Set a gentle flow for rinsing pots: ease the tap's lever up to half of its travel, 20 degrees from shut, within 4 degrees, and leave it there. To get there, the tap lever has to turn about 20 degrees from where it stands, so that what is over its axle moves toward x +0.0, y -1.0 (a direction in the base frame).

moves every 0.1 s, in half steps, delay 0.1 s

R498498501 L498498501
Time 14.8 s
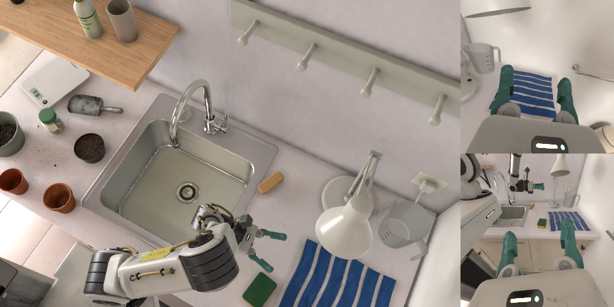C565 R462763197541507591590478462072e373721142 L523771304591507459458504409072e484700285

L499500504
L503506516503494503500
L513518536507486508500
L522530562512478515500
L530542591514468523500
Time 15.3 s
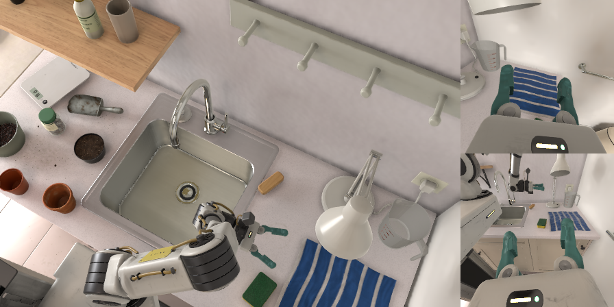C565 R463763197541507591590478462072e373721142 L526775311593514466465506406072e485702286

L532546620516456526500
L527548649517444530500
L519544676517434530500
L503534696515422531500
L484522707511412526500
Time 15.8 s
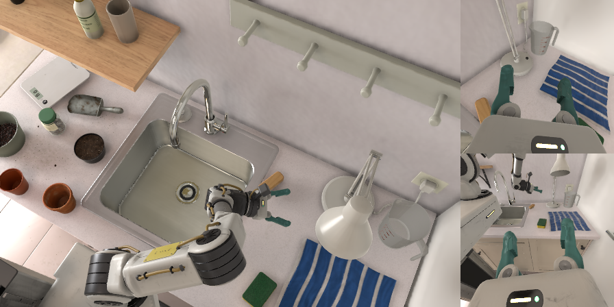C565 R463763197541507591590478462072e373721142 L532787349591538516511515402072e488707290

L462510706507406521500
L440500699502400516500e514530514
L423490680497396510500e513532512
L411486650494396500500e511532513
L404486620492400494500e511534513
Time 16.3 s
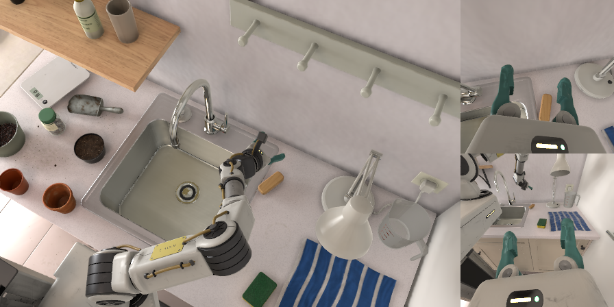C565 R463763197541507591590478462072e373721142 L518787396545548575578519441072e490714296

L405490593488404491500
L416498561485412488500
L426504537484420484500
L440508517486430484500
L452510502485438486500e505528509
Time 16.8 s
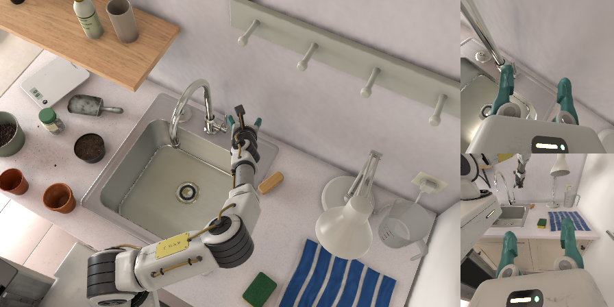C565 R463763197541507591590478462072e373721142 L499788411492557582600505507072e492721301

L464510494486450490500
L473510490488462491500
L482508491491472493500
L489504493494484496500
hold
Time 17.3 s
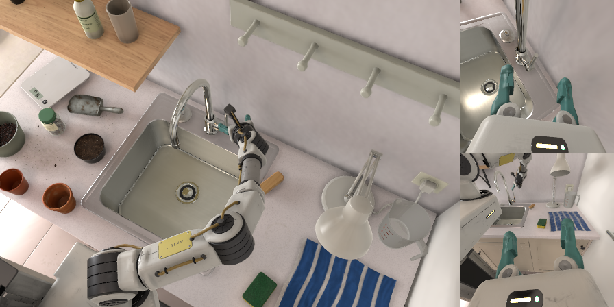C565 R463763197541507591590478462072e373721142 L493790409472565570593500537072e492724303

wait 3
L496498499
hold
L496498499
hold
hold
L494506506500498500472
L489516517
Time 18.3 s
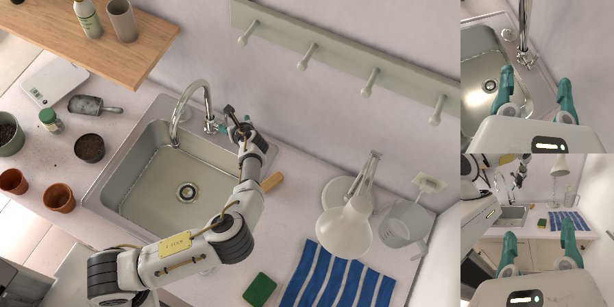C565 R463763197541507591590478462072e373721142 L492791410472565570593500537072e492725303

L483532531
L481544543
L479550548
L477550548499502498500e486550550
L479542543e484544539
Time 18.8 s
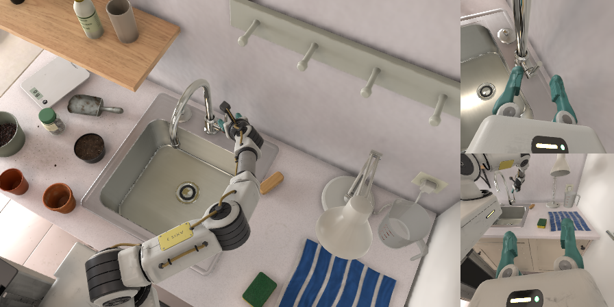C565 R463763197541507591590478462072e373721142 L489800419471566570592501538044e490732312

L484532533e484532533
L489520523
L492510513
L496502506
hold
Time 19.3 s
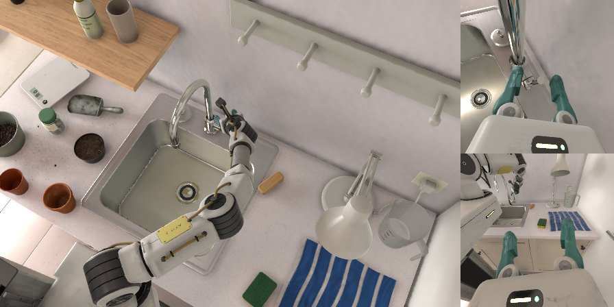C565 R463763197541507591590478462072e373721142 L486807426472566570593500537044e487740320

hold
hold
L497498499
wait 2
L501498496500500500460
L504498494500500500460
L502498495500500500460
hold
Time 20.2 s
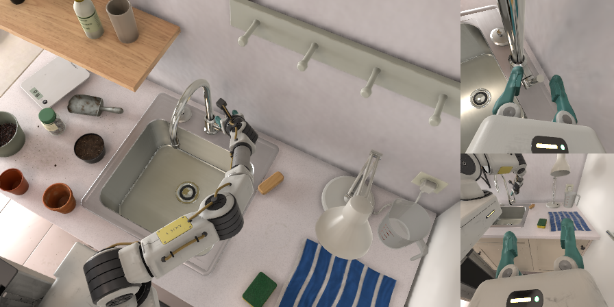C565 R463763197541507591590478462072e373721142 L487807425472566570593500537028e487740319

L497496499500500500472
hold
hold
R497500499 L502496499502500499500
L499496498504500499500
L498496494505500496500
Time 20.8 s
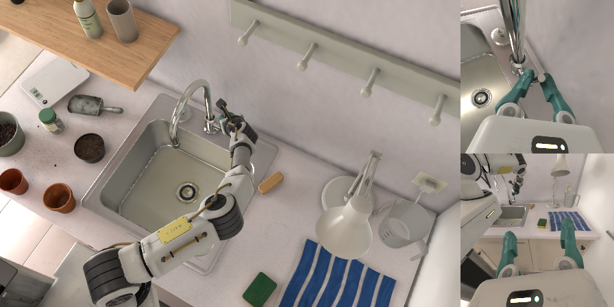C565 R462763197541507591590478462072e373721142 L486807425471566570593501538011e487740319

L496496489507500495500
L492498484510500492500
L490498476510500492500
L486500471510500492500
L486502471511498494500
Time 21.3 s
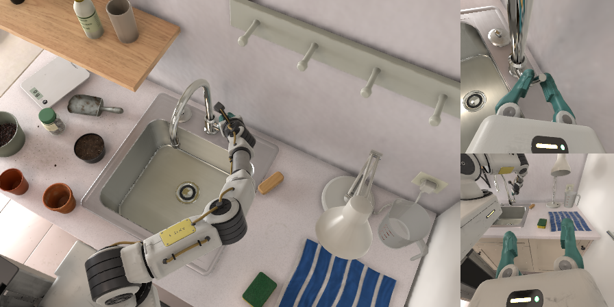C565 R463763198541507591590478462072e373721142 L485807424475561575593493537011e490740314

L486504471511498494500
L487504475509498495500
L488504477506498498500
L491504480504498499500
L491504482
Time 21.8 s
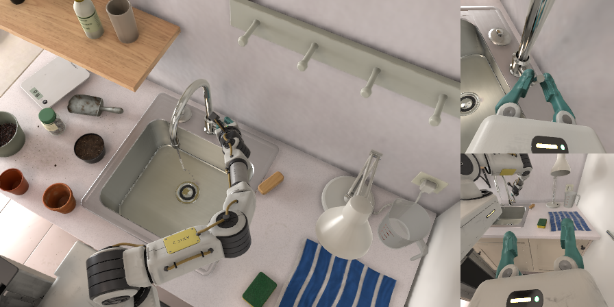C565 R462763197541507591590478462072e373721142 L484808420478555581592485536011e492743308

L492502484500500500500
hold
L493502487
hold
hold
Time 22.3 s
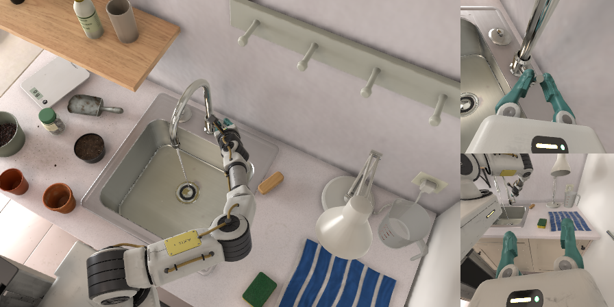C565 R462763197541507591590478462072e373721142 L483808419478554582592484535011e492743307

L493502486498498501500
L493504486500498500500
L492504484
L492504484500498500500
hold
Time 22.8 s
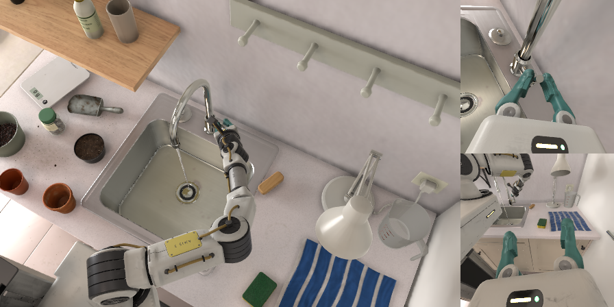C565 R462763197541507591590478462072e373721142 L483808419479553582592483535011e493744306

hold
hold
L494502489496500501533
hold
L495502491
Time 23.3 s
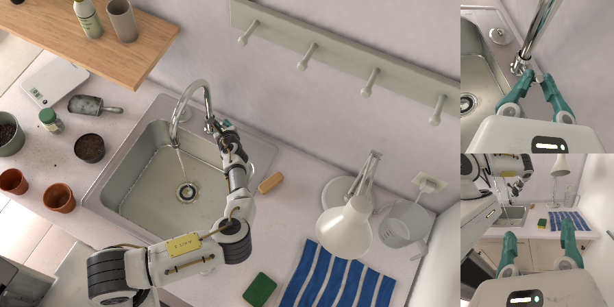C565 R462763197541507591590478462072e373721142 L483808419479553582592482535011e493744306

L495500491498498501500
L495500493
L498496501
L497496503
L499494498
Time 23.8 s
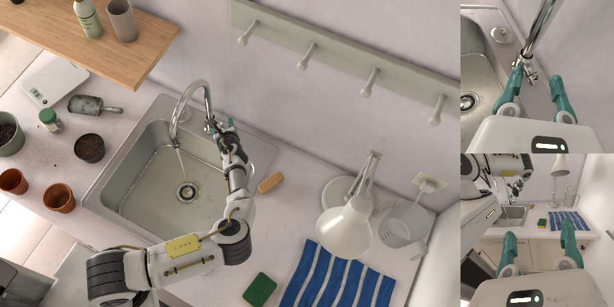C565 R462763197541507591590478462072e373721142 L483808418478553582592483536044e493744306

L502488489
L508478474
L511466460
L516458450
L517454445
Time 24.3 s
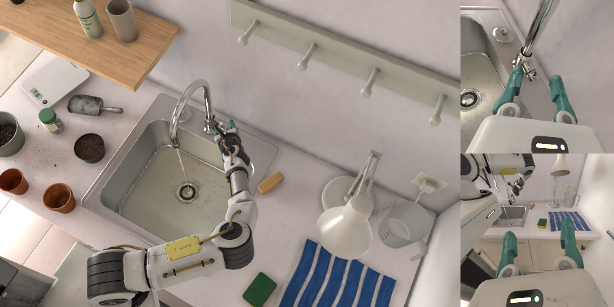C565 R463763197541507591590478462072e373721142 L485803412478553582592483536044e495738299

L517454445
L514458450
L511468464
L507480476
L502490489
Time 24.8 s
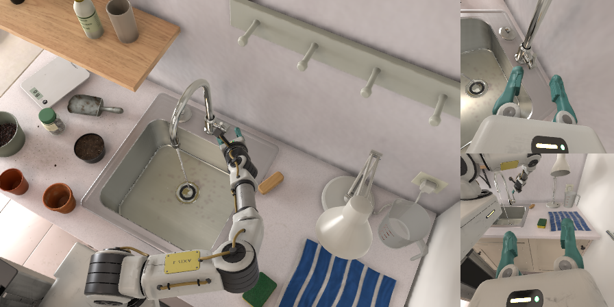C565 R463763197541507591590478462072e373721142 L489794401478553582592483535044e496732289

hold
hold
hold
hold
hold
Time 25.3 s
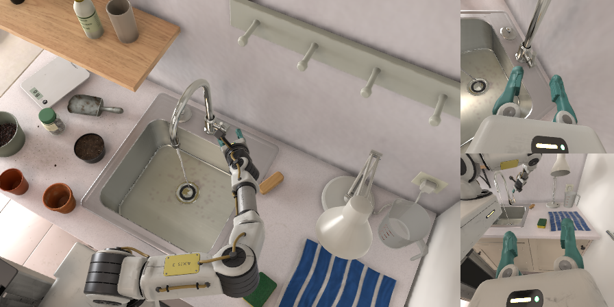C565 R462763197541507591590478462072e373721142 L490793400478553582592483536044e496731287

hold
hold
hold
hold
hold
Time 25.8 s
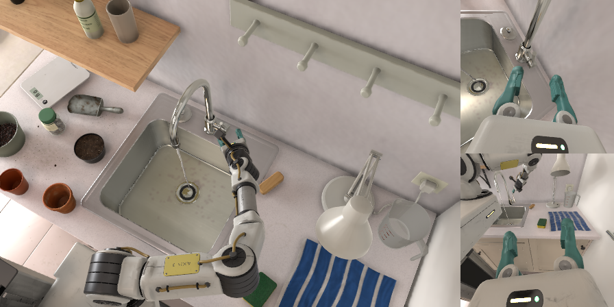C565 R462763197541507591590478462072e373721142 L490793400478553582592483536044e496731287

hold
hold
hold
hold
hold
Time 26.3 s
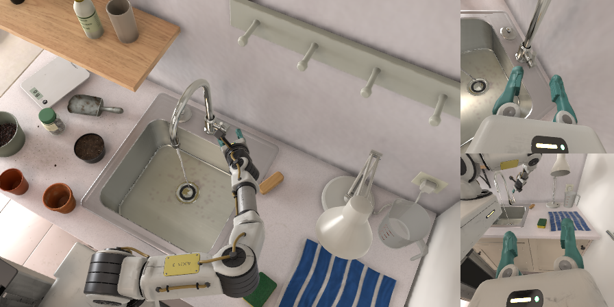C565 R462763197541507591590478462072e373721142 L490793400478553582592483536044e496731287

hold
hold
hold
hold
hold
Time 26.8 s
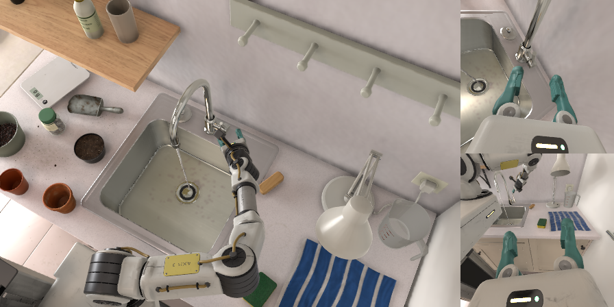C565 R462763197541507591590478462072e373721142 L490793400478553582592483536044e496731287

done
